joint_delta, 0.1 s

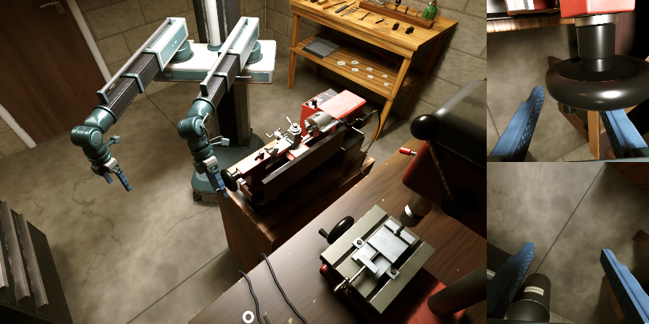R joints 5 138 158 0 -90 13, 745 -233 156, 0 0 -100, 31 95 0, 80. L joints -8 120 120 -24 -73 -34, 769 158 186, 35 34 -87, 62 61 48, 58. Torso joints 646. Camera 1275 336 942, -64 -12 -76, -12 99 -5

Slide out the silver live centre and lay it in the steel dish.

L500500500500500499502
